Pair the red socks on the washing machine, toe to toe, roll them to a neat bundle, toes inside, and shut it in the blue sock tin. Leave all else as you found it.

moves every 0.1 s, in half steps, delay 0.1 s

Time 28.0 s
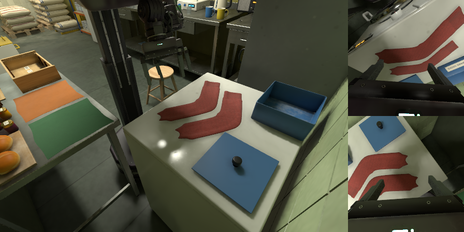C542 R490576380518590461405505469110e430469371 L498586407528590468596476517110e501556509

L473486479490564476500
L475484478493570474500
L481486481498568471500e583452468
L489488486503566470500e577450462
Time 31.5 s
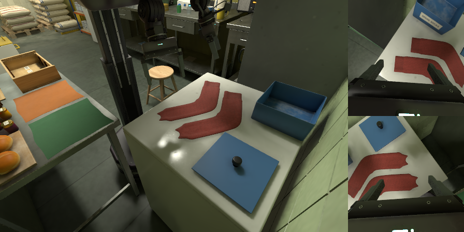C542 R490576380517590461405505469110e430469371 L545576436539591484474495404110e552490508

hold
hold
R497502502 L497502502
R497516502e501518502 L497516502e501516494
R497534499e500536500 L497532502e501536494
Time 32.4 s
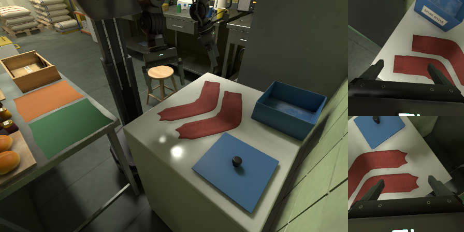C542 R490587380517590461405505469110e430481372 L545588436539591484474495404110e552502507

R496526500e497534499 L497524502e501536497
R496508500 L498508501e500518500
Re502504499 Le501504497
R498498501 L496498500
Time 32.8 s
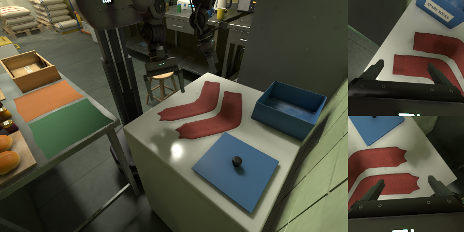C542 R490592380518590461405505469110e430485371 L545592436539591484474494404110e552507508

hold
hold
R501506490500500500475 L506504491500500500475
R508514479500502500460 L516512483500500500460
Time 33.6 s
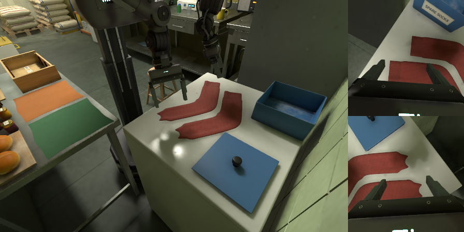C542 R495599370516591461405505471085e431492371 L554599428539591484473495404089e552509503

R528546438499504498460e507550500 L552546454499504498460
R519546451499502498473e509556499 L540548466500502500469
R510546470 L525546480
R503544486e506548506 L511542491499502498500e501512486
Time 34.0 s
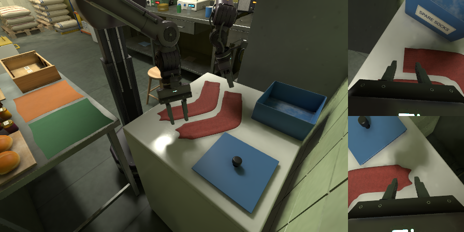C542 R501610357516591461404505473036e432502371 L565610419539591484471495404036e552513496

R501532497500500500500e503542505 L501530497e498508482
R498522501e502530503 L497520499
R498510501e501518502 L496510500
hold
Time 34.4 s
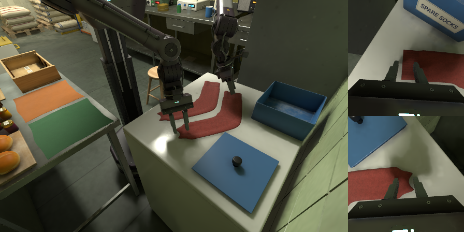C542 R502616356516591461404505473036e432508371 L566616418539590483470495405036e552514494

hold
R497498502
hold
hold
R496500500
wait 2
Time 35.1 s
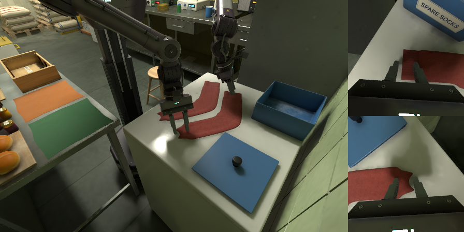C542 R501617356516591461404505473036e432508371 L566616418539590483470495405036e552514494

hold
R497500502 L498500501
R496504500 L498504501
R496508500 L497508499
R497510499 L497508499
R498510501 L497510502
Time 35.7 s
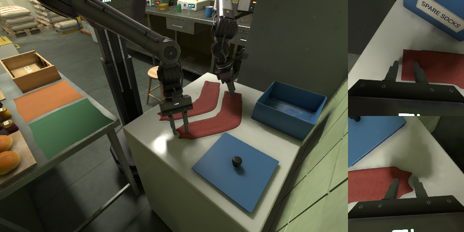C542 R501618356516591461404505473036e432509371 L566618418539590483470495405036e552515494

R498498501 L498498501
L498494501
hold
hold
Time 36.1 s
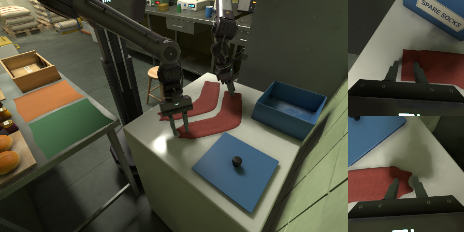C542 R501618356516591461404505473036e432509371 L566618418539590483470495405036e552515494

R496498500
hold
hold
R497500499500502500500 L497500502
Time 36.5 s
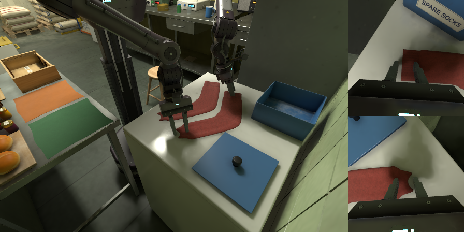C542 R501618356516591461404505473036e432509371 L566618418539590483470495405036e552515494

R499502498500502500464 L497502502500500500464
R503502501 L494502499
R508502502 L494500494
R511502503499500498500 L495500491
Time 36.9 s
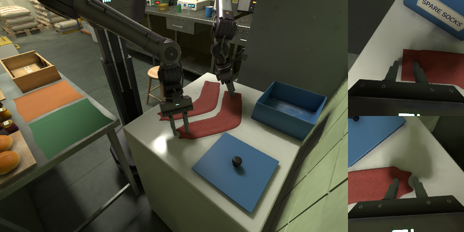C542 R503618356516591461404505474024e433510372 L565618418539590483470495405034e552516493

R507502503 L496500490
R502502503
hold
hold
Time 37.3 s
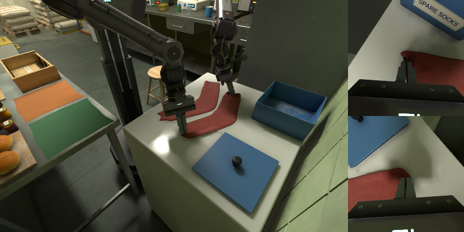C542 R504618357516590460404506474002e434510373 L565618416539590483470495405002e552516492

R497502502
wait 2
R497492502 L497490502
R497482502 L497480502
R493468507 L493466504
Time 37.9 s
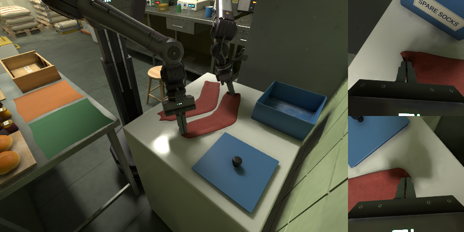C542 R504617357516590460404506474002e434509372 L565617417539590483470495405002e552515493

R485460514 L487460513500498500500
R476466529 L474466530
R466478544 L462478545
R458490554 L455490553
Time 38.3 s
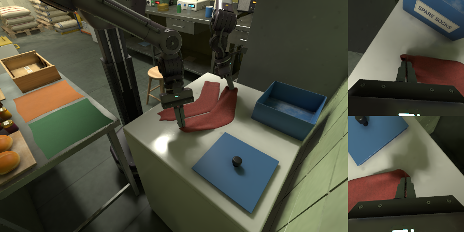C542 R501610361516590460404506474002e431504370 L561610421539591483471495404002e552513499

R454498559500498500500e494492494 L451496558500498500500
R452500560 L449500562
R454500559 L451500561
R458508554 L455506553
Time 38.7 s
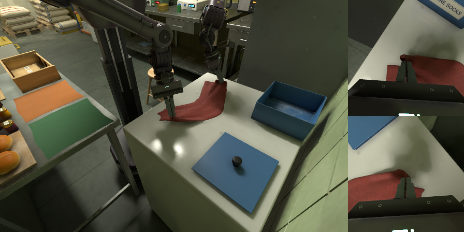C542 R491610374517590460404506473002e429503368 L551610434539590483472494404002e551512509

R466514544 L463514544500498500500
R477526528 L476526526
R488534515 L487532513
R494528506 L494528506
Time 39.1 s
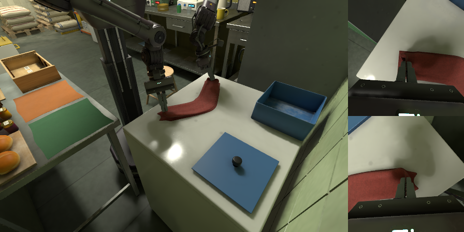C542 R485614382516590460404506473002e430508369 L544614442539590483473494404002e550514512

R497518502500498500528 L497518502500500500528
R497508499 L496508500
R497502499500500500500
hold
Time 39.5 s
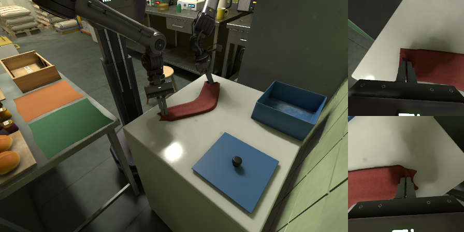C542 R485618383517590460404505472002e430509370 L544618442539590483473494404002e550514511

R498500501 L498500501
hold
hold
L498498501
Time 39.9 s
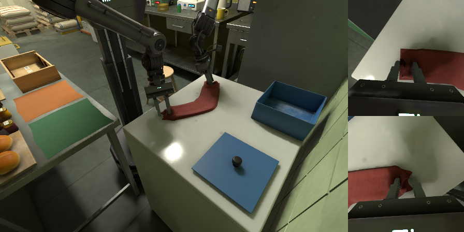C542 R485618383516590460404505473030e430509370 L544618442539591483473494404030e550514511

hold
hold
R498488501 L497486499502500499500
R497474499500500500516 L498472497502502499510e505488492
R495456484503496498500e478464483 L494460483498508497500
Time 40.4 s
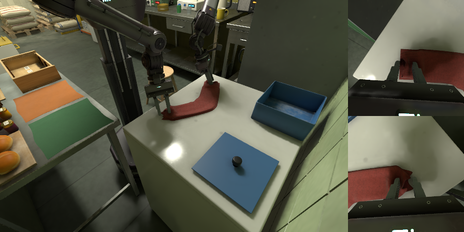C542 R485615383516590460404505473030e430508369 L544615442539591484472495404030e550513511

R491444466507494496531e455450469 L487452463499516494520
R485442437511492491500e418446454 L478454434495530489500
R482446413516488488540 L470462406493542485530
R478450396518486484533 L465468390492548484500
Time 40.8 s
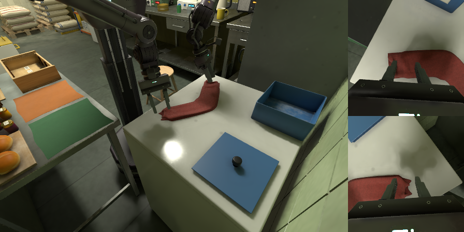C542 R482602367526592471407515466066e413496360 L539605425541586469447495415060e552512505

R479452393520484483527 L465472385491550482506
R479452398518484484500 L461476388491552482500
R482454406517486485500e406502492 L455478396490552483500e504494449
R484464428513490490500e435512498 L440488415486552485500e499496461
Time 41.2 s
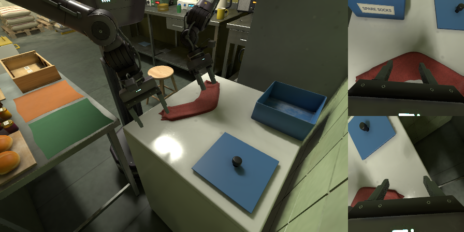C542 R479593347538592486413529460086e387493355 L532601403537579451422499438065e552512492

R489474451509492492500 L425500436482552485500e499500472
R494486475 L412514460478550488500e496518482
L403520475478548490500e492536484
L396524484478548490500e488552481
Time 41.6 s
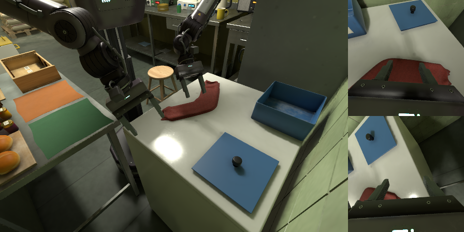C542 R477590340541591491416534458086e381493356 L510604391519566428403501476065e551516487

R499500503 L395524485476548491500e481570484
L397524486476546491500e477576493
L404522489478542490500e476568491
L425516492484532493500e481544484
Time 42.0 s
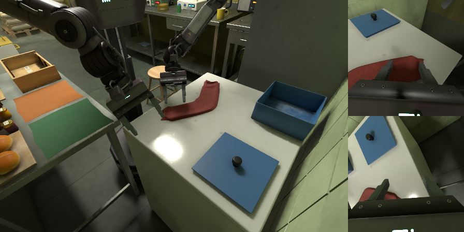C542 R477590340541591491416534458086e381493356 L491608388499554416400506505065e547531484

L451510497489522497500
L475506501494512499500
hold
hold
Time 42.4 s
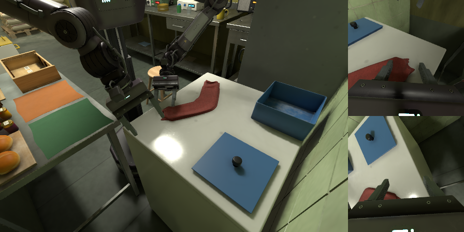C542 R477590340541591491416534458086e382493356 L484610387491550414402509515065e545534482

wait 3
R501498502 L501500502
L502500503
hold
R499498503
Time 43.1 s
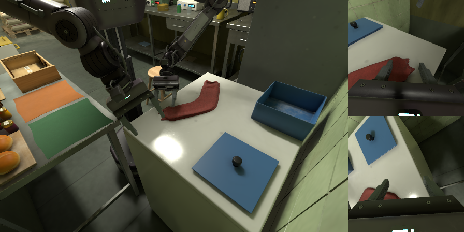C542 R477590340541591491416534458086e382493355 L485610387491551414402509515065e545534482

hold
L500500500
L502506492
L507514481
L509522473497500499500
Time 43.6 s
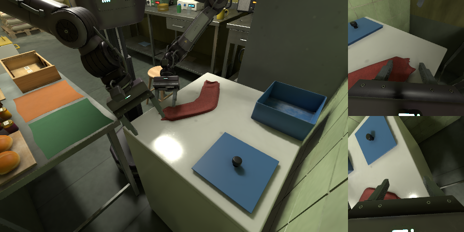C542 R477590340541591491416534458086e382493355 L485611386491550414402509515065e545534481

L511528472
L506522482
L501514494500500500460
L505506504500500500460
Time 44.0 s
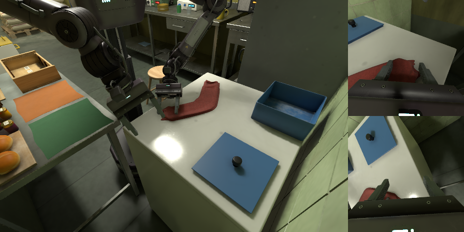C542 R478590340541591491416534458086e382493356 L487616381491550414402509515065e543537478

L510500505500500500460
L513500506
L513500506
L508500505
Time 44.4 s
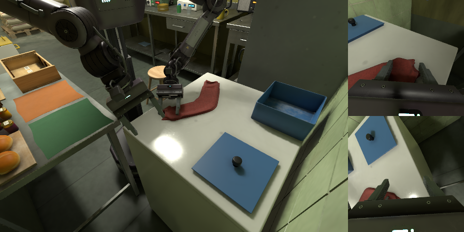C542 R477590340541591491416534458086e382493356 L489617382491549414402509515060e544536479

L504500502500500500490
L498498501500500500490
L497500502500500500490
L497500502500500500490
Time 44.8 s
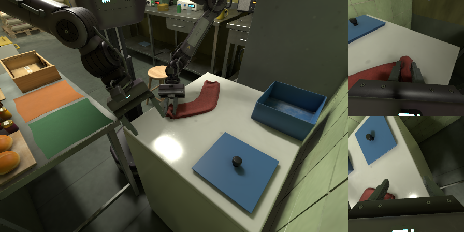C542 R478590340541591491416534458086e382493355 L490617382491550414402509515036e544536480

L499498503500500500490
L499498503500500500490
L498500501500500500492
L498500501500500500492
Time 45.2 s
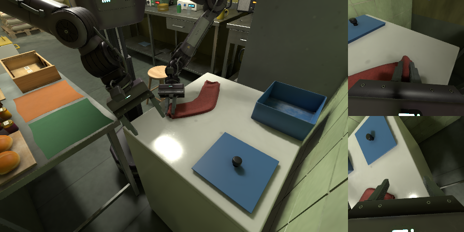C542 R477590340541591491416534458086e382493355 L490617382491549414402509515024e544536480

L501500502500500500490
L499500503500500500490
L498500501500500500490
L498500501500500500490
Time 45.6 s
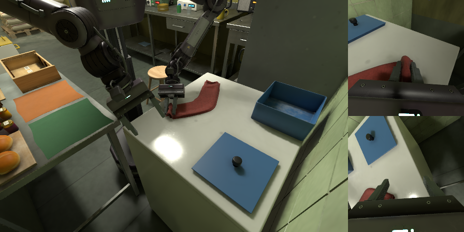C542 R477590340541591491416534458086e382493356 L490617382491549413402509515022e544536480

L499500503500500500490
hold
L498500501500500500493
L498500501500500500493
L498500501502500499493
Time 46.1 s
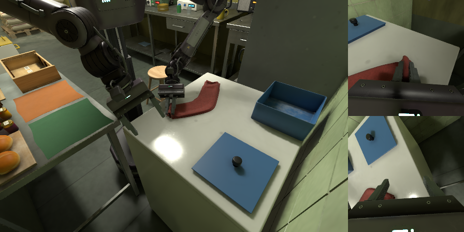C542 R477590340541591491416534458086e382493355 L490617382491549413402509515013e544536480

hold
L498500501500502500494
hold
hold
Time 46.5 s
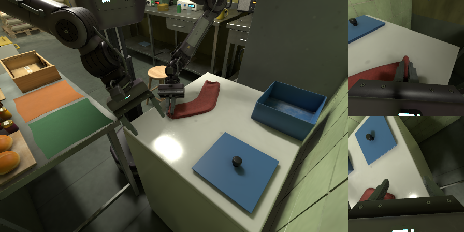C542 R477590340541591491416534458086e382493355 L490617382491549414402509516008e544536480

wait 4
L506488506505476542500
L512476509507452580500
L515464509505440588500e504506540
L514456508503434585500
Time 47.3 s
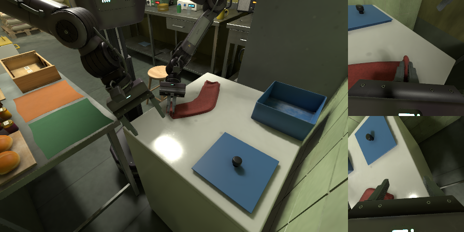C542 R478590340541591491416534458086e382493356 L492612383494549413408463486008e544537487

L515464505499428583500
L516478507496426582500
L516488507493426580500
L518494506488428580500
